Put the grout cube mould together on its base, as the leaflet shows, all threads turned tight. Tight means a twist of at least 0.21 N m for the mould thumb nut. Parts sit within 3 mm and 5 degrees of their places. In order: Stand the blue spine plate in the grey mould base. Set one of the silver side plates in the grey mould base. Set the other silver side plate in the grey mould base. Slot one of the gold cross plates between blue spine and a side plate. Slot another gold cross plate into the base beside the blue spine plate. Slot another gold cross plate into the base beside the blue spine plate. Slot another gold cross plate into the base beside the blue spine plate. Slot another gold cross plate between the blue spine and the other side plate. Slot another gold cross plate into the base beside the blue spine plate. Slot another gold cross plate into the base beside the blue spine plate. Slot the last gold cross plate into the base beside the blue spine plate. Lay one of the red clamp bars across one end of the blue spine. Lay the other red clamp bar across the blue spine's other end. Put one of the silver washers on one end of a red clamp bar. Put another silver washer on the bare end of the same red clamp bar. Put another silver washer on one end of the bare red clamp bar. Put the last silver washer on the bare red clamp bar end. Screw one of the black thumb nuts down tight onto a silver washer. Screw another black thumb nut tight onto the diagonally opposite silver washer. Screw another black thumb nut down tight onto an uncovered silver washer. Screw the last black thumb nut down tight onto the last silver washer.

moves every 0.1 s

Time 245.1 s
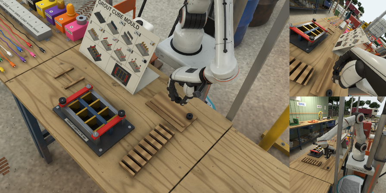C550 R547724438500600500427500569021t521544677i534584679m509587678r486558582l470558575e571609509

R466496486500471501500
R465500486500470501500t502510497r500502499l500501499
R465499486499469501500
R465499486499469502500
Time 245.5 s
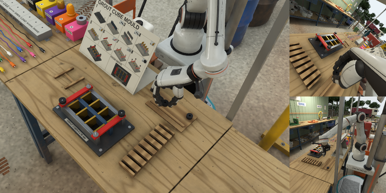C550 R533723430500600501405500530020t521544676i534584679m509587678r486559580l469559573e568607514

R465499486499470502500r499502499
R466499486498470501500
R466499486498470501500
R465499487498470501500
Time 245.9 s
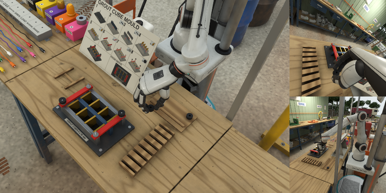C550 R518723423500600500401500484020t521544676i534584679m509587678r485561580l469560572e566606520

R465499487499470501500
R465498486499470501500
R469498487498472501500
R475498490498478501500
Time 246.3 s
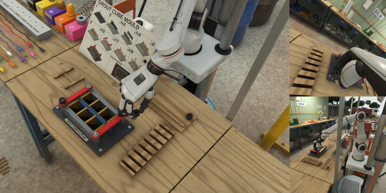C550 R504724416500600501418501443020t521544676i534584679m509587678r485561580l469560572e561606521

R479498493498483501500
R481499493498484501500
R482499494498485501500
R484499495498487500500
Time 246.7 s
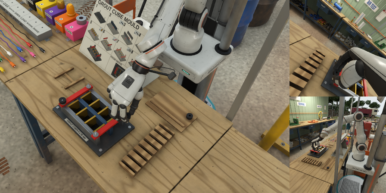C550 R496724413500600500434500425020t521544676i534584679m509587678r485561580l469560572e557607519

R485499495499488500500
R485499495499488500500
R486499495499488500500
R485499494499487500500
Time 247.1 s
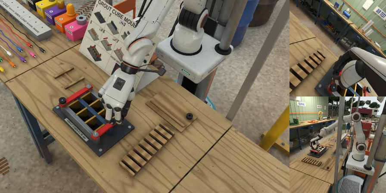C550 R490723410500600500450500414020t521544676i534584679m509587678r485561580l469560572e552608516

R484499494499486500500
R483499494499486500500
R483499494499485500500
R480498492499482500500
